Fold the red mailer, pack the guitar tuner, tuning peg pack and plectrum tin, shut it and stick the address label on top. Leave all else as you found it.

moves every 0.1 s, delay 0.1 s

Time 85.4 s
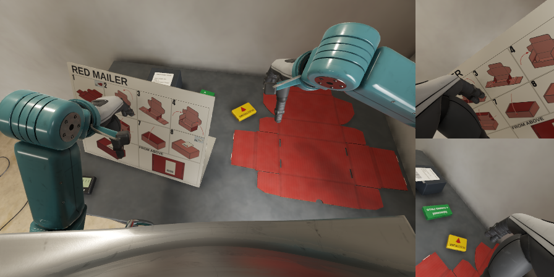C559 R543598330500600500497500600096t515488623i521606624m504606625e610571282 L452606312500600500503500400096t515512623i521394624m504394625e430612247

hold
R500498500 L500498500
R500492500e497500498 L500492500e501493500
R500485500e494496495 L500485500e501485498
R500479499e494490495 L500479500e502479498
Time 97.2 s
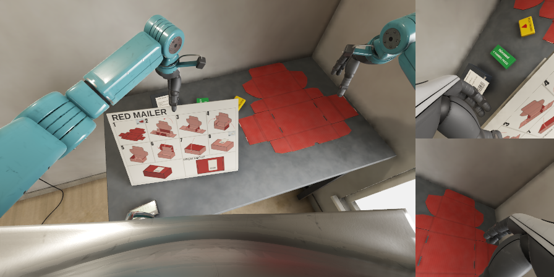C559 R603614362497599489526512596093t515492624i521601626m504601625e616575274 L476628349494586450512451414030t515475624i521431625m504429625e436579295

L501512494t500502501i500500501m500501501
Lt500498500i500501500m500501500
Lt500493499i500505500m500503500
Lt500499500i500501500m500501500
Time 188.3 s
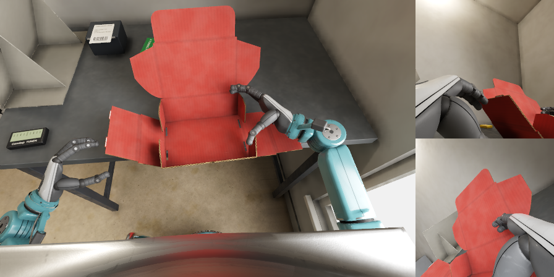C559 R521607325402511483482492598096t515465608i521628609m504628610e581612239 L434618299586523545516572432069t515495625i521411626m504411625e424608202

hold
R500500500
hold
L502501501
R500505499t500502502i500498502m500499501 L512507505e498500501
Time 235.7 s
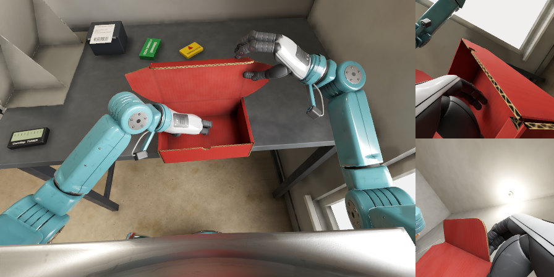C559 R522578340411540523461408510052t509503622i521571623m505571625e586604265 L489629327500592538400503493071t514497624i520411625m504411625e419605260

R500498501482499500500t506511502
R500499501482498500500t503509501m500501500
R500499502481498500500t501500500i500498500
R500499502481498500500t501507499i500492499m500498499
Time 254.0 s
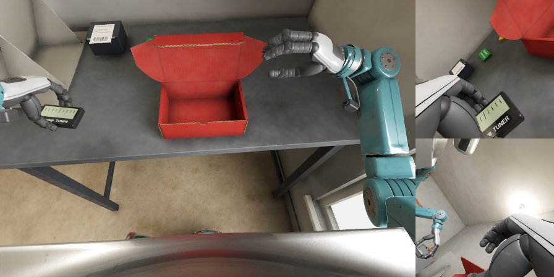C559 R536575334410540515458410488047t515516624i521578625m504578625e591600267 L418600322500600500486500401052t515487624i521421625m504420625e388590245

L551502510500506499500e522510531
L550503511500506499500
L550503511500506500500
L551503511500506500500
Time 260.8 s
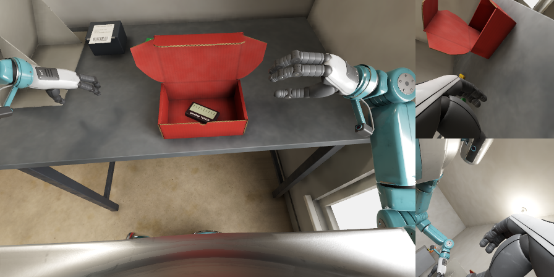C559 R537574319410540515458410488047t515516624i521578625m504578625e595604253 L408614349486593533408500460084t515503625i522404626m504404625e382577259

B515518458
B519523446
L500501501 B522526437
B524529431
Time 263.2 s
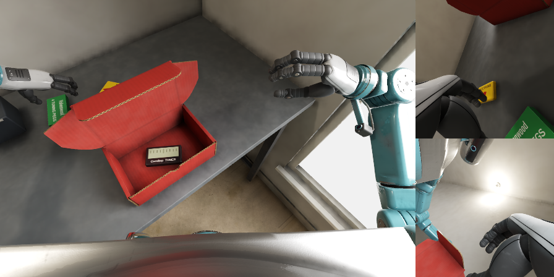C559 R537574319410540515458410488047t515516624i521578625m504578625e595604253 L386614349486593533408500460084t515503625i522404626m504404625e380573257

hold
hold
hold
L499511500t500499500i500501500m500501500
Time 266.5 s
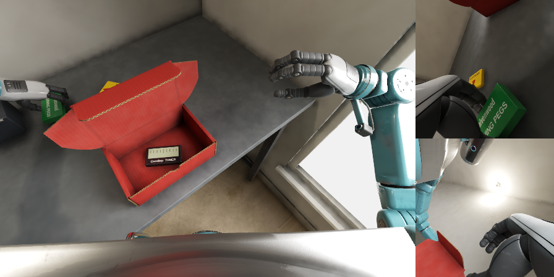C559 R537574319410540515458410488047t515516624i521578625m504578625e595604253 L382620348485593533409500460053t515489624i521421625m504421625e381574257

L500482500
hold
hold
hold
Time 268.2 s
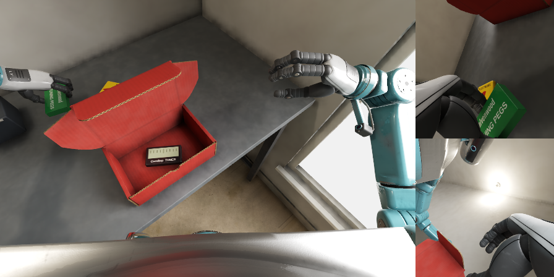C559 R537574319410540515458410488047t515516624i521578625m504578625e595604253 L395614349485593533409500459053t515489624i521421625m504421625e381576256

L537500501
L523499501
hold
hold
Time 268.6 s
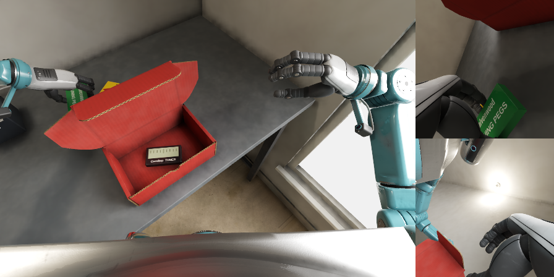C559 R537575319410540515458410488047t515516624i521578625m504578625e595604253 L407615349485593533409500459053t515489624i521421625m504421625e382577257

L500500500
B500499501
B498497507
L500499500 B496492519
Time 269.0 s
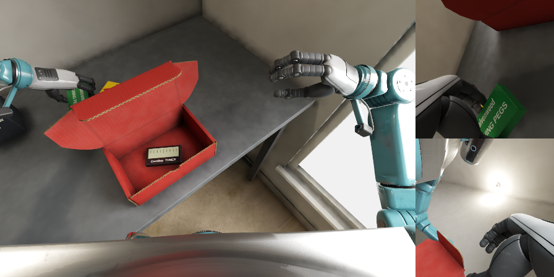C559 R537575319410540515458410488047t515516624i521578625m504578625e595604253 L407615349485593533409500460053t515489624i521421625m504421625e382577256

B494486533
B492481545
B491476555
B490473563
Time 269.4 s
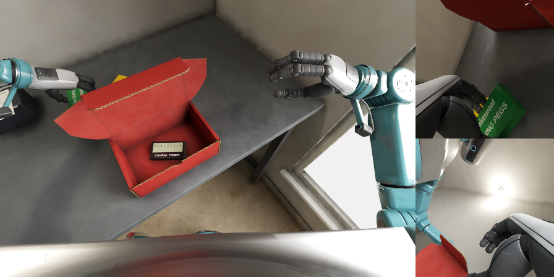C559 R537575319410540515458410488047t515516624i521578625m504578625e596604255 L407615349485593533409500460053t515489624i521421625m504421625e383577254

B489470570
B488469573
B488469573
B488470571
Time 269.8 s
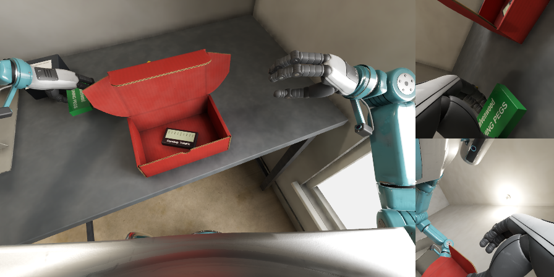C559 R537574319410540515458410488047t515516624i521578625m504578625e596604255 L407614349486593533409500460053t515489624i521421625m504421625e383577253

B489471567
B490474560
B492479551
B493484540
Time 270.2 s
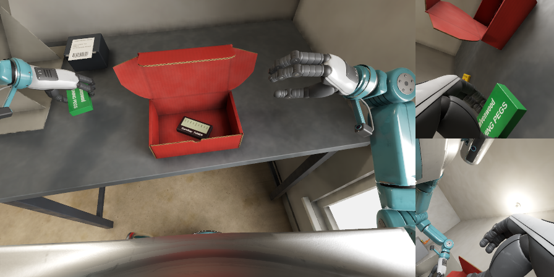C559 R537575319410540515458410488047t515516624i521578625m504578625e595604255 L407614349486593533409500460053t515489624i521421625m504421625e382577255

B495489527
B498494513
hold
hold
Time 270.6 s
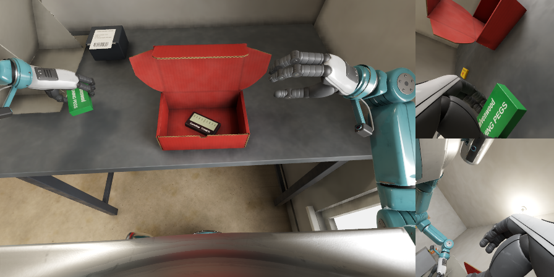C559 R537574319410540515458410488047t515516624i521578625m504578625e595604253 L407614349485593533409500460053t515489624i521421625m504421625e382577257

hold
hold
hold
hold
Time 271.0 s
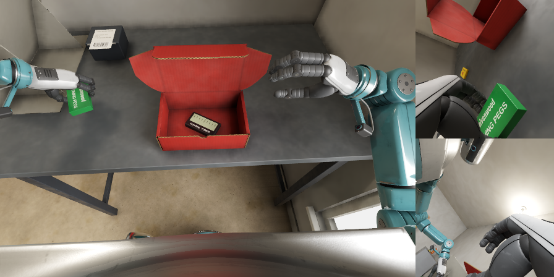C559 R537574319410540515458410488047t515516624i521578625m504578625e595604253 L407614349485593533409500460053t515489624i521421625m504421625e382577257

L503499498500501500500
L519493488500504500500
L535487478500508500500
L544485472500510500500
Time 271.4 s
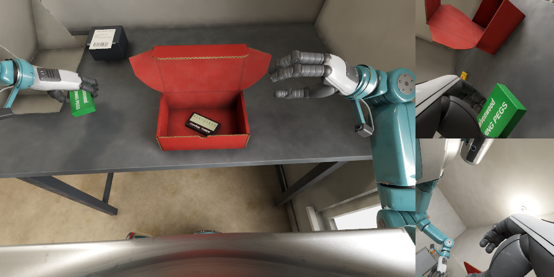C559 R537575319410540515458410488047t515516624i521578625m504578625e595604253 L414612345487593534406500465053t515489624i521421625m504421625e381577255

L545485471500510500500
L545485472499510500500
L546485474499509500500
L548487477500507499500
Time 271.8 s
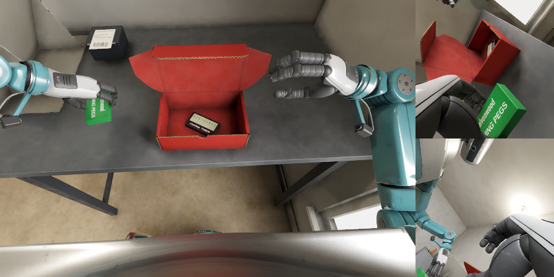C559 R537575319410540515458410488047t515516624i521578625m504578625e595604253 L434606333491593535402499478053t515489624i521421625m504421625e381577254

L550490480500504499500
L552494486500499499500
L553497493500495500500
L554499497500492500500
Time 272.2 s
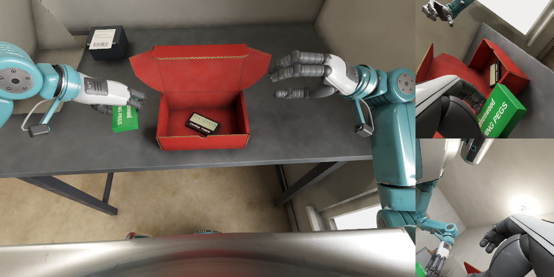C559 R537574319410540515458410488047t515516624i521578625m504578625e595604253 L455603327492593535402500478053t515489624i521421625m504421625e388582261

L554500500500489499500
L554502501500488499500
L554502501500488500500
L554502501500488500500
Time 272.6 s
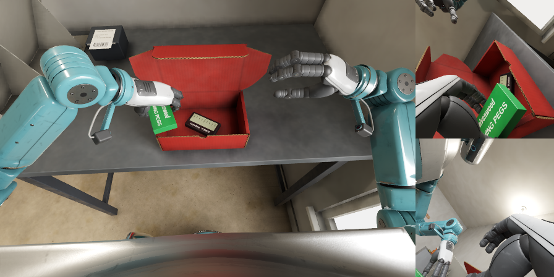C559 R537574319410540515458410488047t515516624i521578625m504578625e595604253 L478604326486593533407500462053t515489624i521421625m504421625e406590272

L552503502500489500500
L546509506500490500500
L538517510500492499500
L522529511501495499500
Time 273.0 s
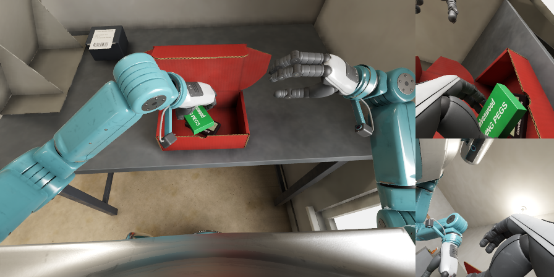C559 R537575319410540515458410488047t515516624i521578625m504578625e595604253 L497607329481594530414499449053t515489624i521421625m504421625e426594279

L507538510
L499539507
L497533504t500492500i499505500m500504500
L499520501t500497500i500502500m500501500
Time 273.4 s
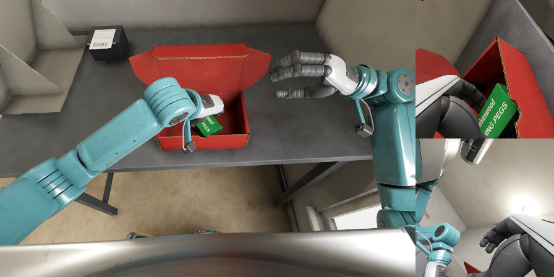C559 R537574319410540515458410488047t515516624i521578625m504578625e595604253 L499622332481593531415500447053t515489624i521421625m504421625e427598274

Lt500501500i500499500m500499500
Lt500501500m500498500
Lt500502500i500498500m500498500
Lt500502500i500498500m500497500
Lt500505500i500493500m500494500
Lt500505500i500492500m500493500
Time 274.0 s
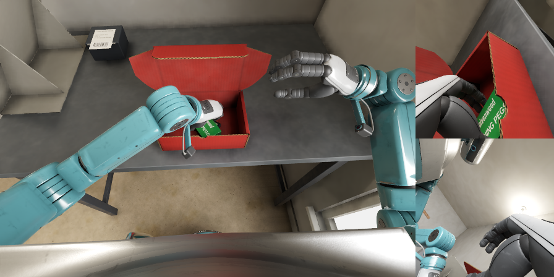C559 R537575319410540515458410488047t515516624i521578625m504578625e595604253 L499624332481593531415500447059t515492624i521418625m504417625e426598273

Lt500503500m500494500
hold
hold
hold
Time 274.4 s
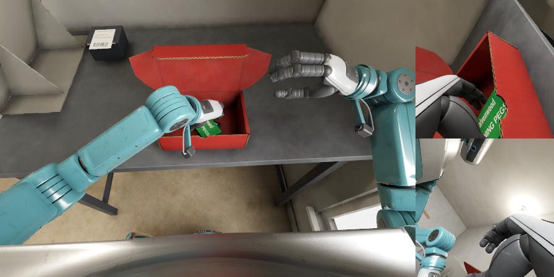C559 R537575319410540515458410488047t515516624i521578625m504578625e595604253 L499624332481593531415500447070t515496624i521411625m504411625e426598273

L500482499
L499464497
L494459491499499499500
L486467486498497498500t500502500i500498500m500498500
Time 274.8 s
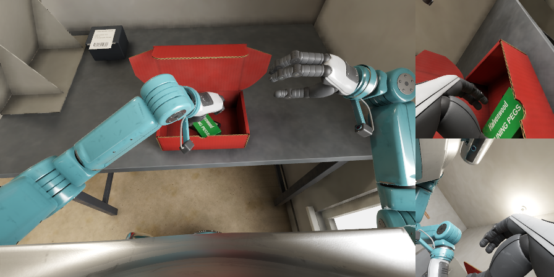C559 R537575319410540515458410488047t515516624i521578625m504578625e595604253 L498613330482594530415501447070t515496624i521411625m504411625e426596276

L468478492496494496500
L453487500495491494500t500502500i500498500m500498500
L445492505494490493500t500502500i500498500m500498500
L444492506494490493500t500503500i500497500m500497500
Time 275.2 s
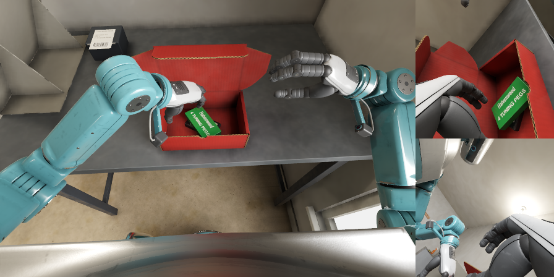C559 R537574319410540515458410488047t515516624i521578625m504578625e595604253 L481606328487597522422504438074t515498624i521409625m504408625e414594272

L445492506494490493500t500503500i500497500m500497500
L445493506494489493500i500497500m500497500
L445493506494489493500t500502500i500497500m500497500e470492479
L445493506495490493500t500503500i500497500m500497500e473491479
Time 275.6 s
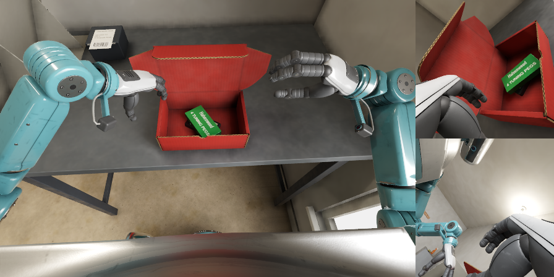C559 R537575319410540515458410488047t515516624i521578625m504578625e595604253 L458603331495599512433506426081t515501624i521405625m504405625e399591264

L445492506495490493500t500503500m500497500e474490480
L444492506494489493500t500503500i500498500
L445492510494488493500t500503500i500497500m500497500
L448493516495487495500
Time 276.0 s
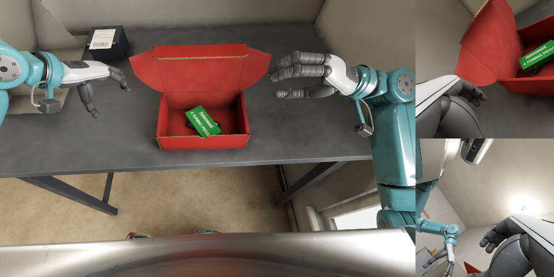C559 R537574319410540515458410488047t515516624i521578625m504578625e595604253 L435599334504600504446506416088t515505624i521401625m504402625e389586257

L457493527496485498500t500506499i500494499m500493500
L467494538497483502500t500502500i500498500m500497500
L476495545498482505500t500506498i500494498m500493499
L482495545499483506500t500506497i500494497m500493498
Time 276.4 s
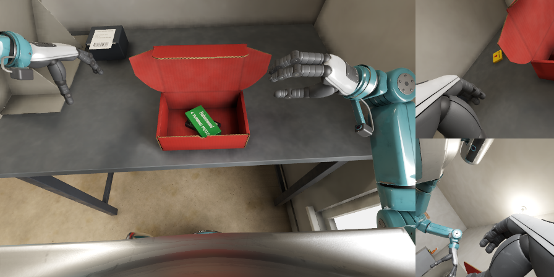C559 R537575319410540515458410488047t515516624i521578625m504578625e595604253 L420597348504600500467501406096t515510624i521397625m504397625e390581265

L491497529500489504500
L498499512t500504498
L500500502
hold
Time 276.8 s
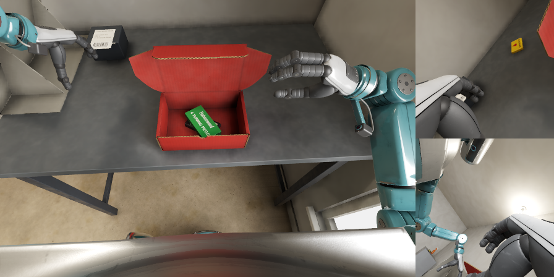C559 R537574319410540515458410488047t515516624i521578625m504578625e595604253 L417596356500600500476500403096t515515621i522391622m504390624e393579271

B500501499
B502503493
B504508481
B507513467
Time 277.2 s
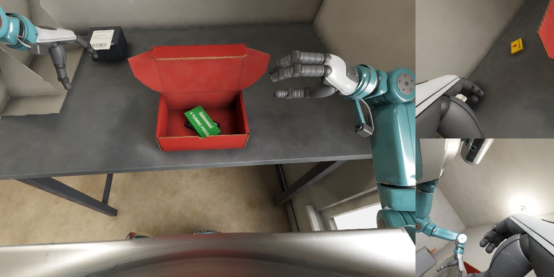C559 R537574319410540515458410488047t515516624i521578625m504578625e595604253 L417596356500600500476500403096t515516621i522391622m504390623e393579271

B509519455
B511523444
B514526436
B515528430
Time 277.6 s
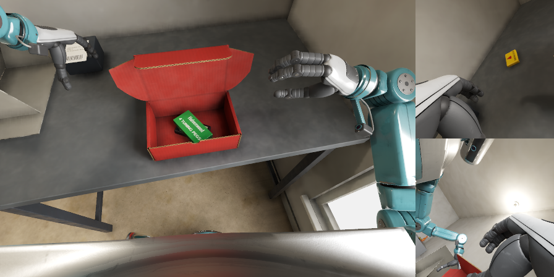C559 R537574319410540515458410488047t515516624i521578625m504578625e595604254 L417596356500600500476500403096t515516621i522391622m504390623e393579271

B516530427
B516530426
B516529429
B514527434
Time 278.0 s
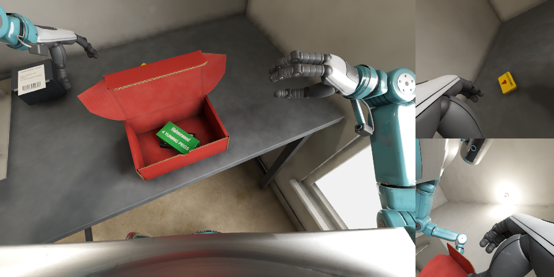C559 R537574319410540515458410488047t515516624i521578625m504578625e595604253 L417596356500600500476500403096t515516621i522391622m504390623e393579271

B513524441
L500499499500500500500 B511520450
B508516461
L501500500 B505510474
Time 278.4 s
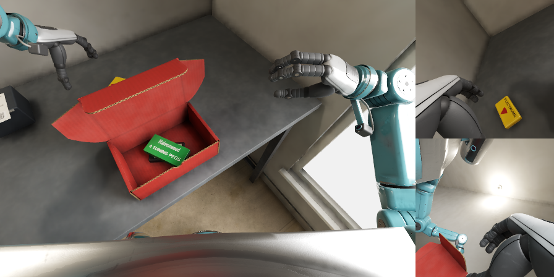C559 R537575319410540515458410488047t515516624i521578625m504578625e595604253 L417596355500600500476500403096t515516621i522391622m504390623e393579271

B502505487
hold
hold
hold
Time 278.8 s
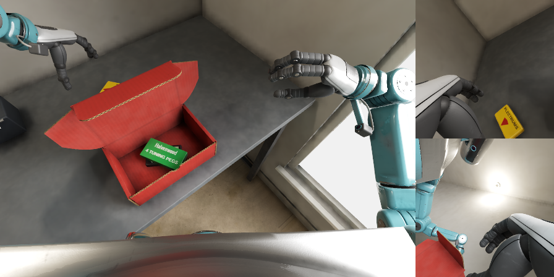C559 R537574319410540515458410488047t515516624i521578625m504578625e595604253 L417596356500600500476500403096t515516621i522391622m504390623e393579271

hold
L500512510
L500525520
L501531525
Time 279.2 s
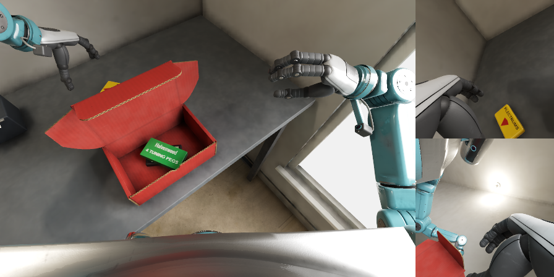C559 R537574319410540515458410488047t515516624i521578625m504578625e595604253 L417601360500600500476500403096t515516621i522391622m504390623e395580273

L500530525
L500529524
L500528522
L501517515
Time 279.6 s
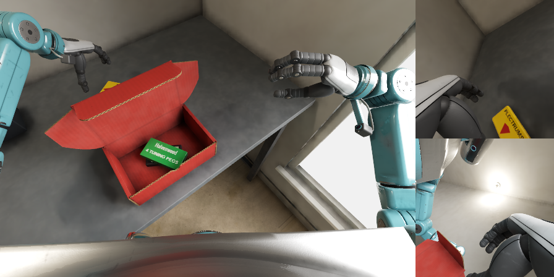C559 R537574319410540515458410488047t515516624i521578625m504578625e595604253 L417613370500600499476500403096t515516621i522391622m504390623e402581278

hold
L500500500
hold
L499502500t500499501i500500501m501501501
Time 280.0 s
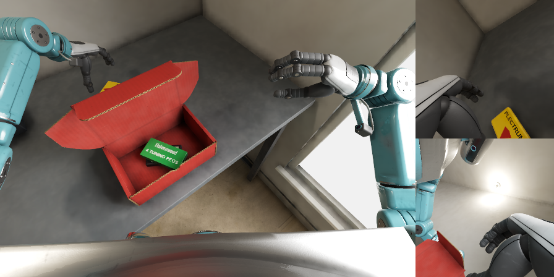C559 R537574319410540515458410488047t515516624i521578625m504578625e595604253 L418615371500600500476500403096t515516621i522391622m504390623e403581279

L500511499500501500500t500498501i499500500m501501500
L500521498t500493502i499503501m500503501
L501527497500501500500t501498500i500503501m500501500
L501526498t500496501i500504502m500502501
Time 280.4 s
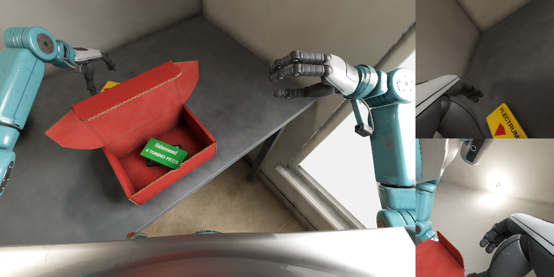C559 R537575319410540515458410488047t515516624i521578625m504578625e595604253 L418622370500600500475500403096t515511623i521393623m504392624e404583277

L501523499500501500500t500500501i500502502m500503501
L500518500t500502500i500499500m500500501
L500511500t500497501i500502501m500502501
Lt501500500i500501500
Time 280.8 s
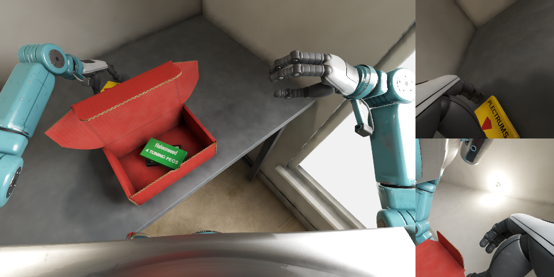C559 R537574319410540515458410488047t515516624i521578625m504578625e595604253 L418630370500600500474500403096t515512623i521395624m504393625e405586276

Lt500498501i500502501m500503500
Lt500494501i500502501
Lt500491501i500503500m500504500
Lt500493501i500503500m500505500
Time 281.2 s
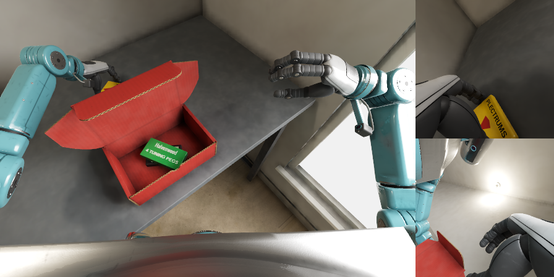C559 R537574319410540515458410488047t515516624i521578625m504578625e595604253 L418630370500600500474500403092t515505625i521399626m504397625e405586276

Lt500496500m500505500
Lt500501500i500494498m500505500
Lm500505500
Lm500505500
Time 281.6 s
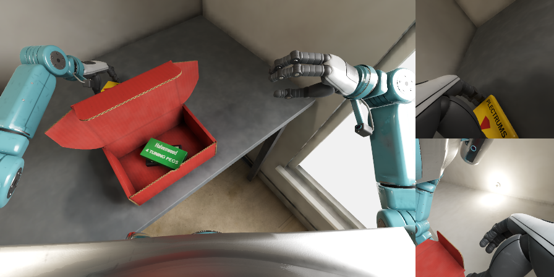C559 R537574319410540515458410488047t515516624i521578625m504578625e595604253 L418630370500600500474500403087t515504624i521401626m504403625e405586276

Lm500505500
Lm500505500
Lt500498500i501497499m499500500
Lt500493501i500499500m500501500
Lt500489502i500502501m500501500
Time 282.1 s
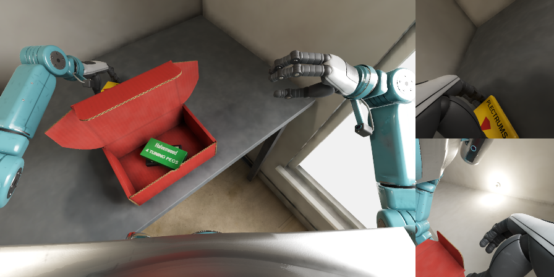C559 R537574319410540515458410488047t515516624i521578625m504578625e595604253 L418630370500600500474500403086t516505624i521401626m504406625e405586276

L500499500t500489502i500503501m500504500
L500494500t499491501m500506500
L500488500
L500480500
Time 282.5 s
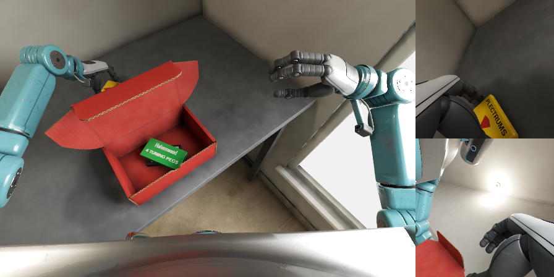C559 R537575319410540515458410488047t515516624i521578625m504578625e595604253 L418628370500600500474500403082t516500625i521402627m504404625e405585276

L500474500
L500471500
L500473500
L500483500
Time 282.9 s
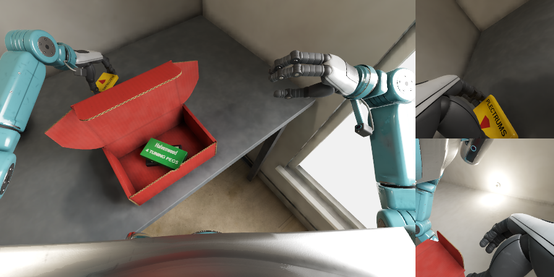C559 R537574319410540515458410488047t515516624i521578625m504578625e595604253 L418618370500600500474500403082t515501625i521402627m504405625e403582277

hold
hold
hold
L500483500
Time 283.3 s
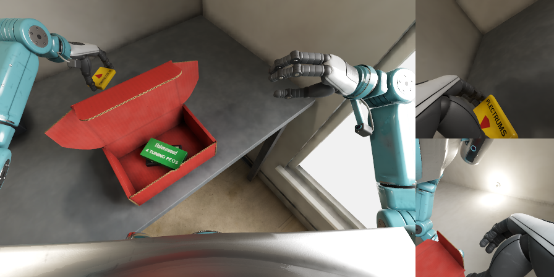C559 R537575319410540515458410488047t515516624i521578625m504578625e595604253 L418615370500600500474500403082t515501625i521402627m504405625e402581278

L500468500
L500473500
hold
hold
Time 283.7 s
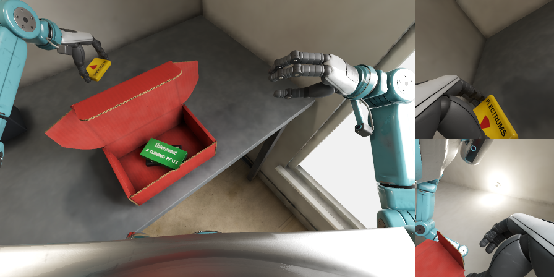C559 R537575319410540515458410488047t515516624i521578625m504578625e595604253 L418606370500600500474500403082t515501625i521402627m504405625e401578280

hold
B499498503
B498495513
B495489526
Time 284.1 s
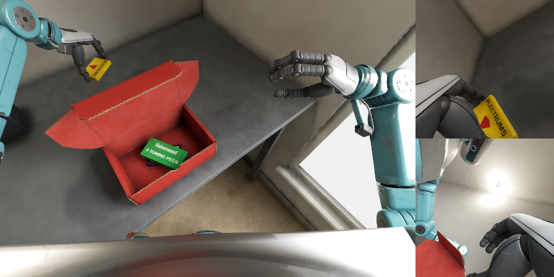C559 R537575319410540515458410488047t515516624i521578625m504578625e595604253 L418606370500600500474500403082t515501625i521402627m504405625e402578279

B493483539
B491478550
B490474560
B489471567
